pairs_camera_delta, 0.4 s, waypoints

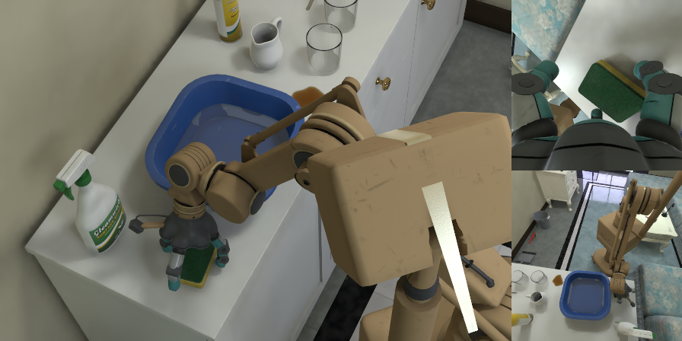R -131 174 1644, -7 83 55, 32 -50 80, 108, tips 0 -65 120, 55 32 120, -55 32 120. Camera 1509, -8 -54 -84

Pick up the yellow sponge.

position x=+0 y=+7 z=+7 grip=-19 thumb thumb_x=+0 thumb_y=+5 thumb_z=-1 index index_x=-5 index_y=-3 index_z=-1 middle middle_x=+5 middle_y=-3 middle_z=-1
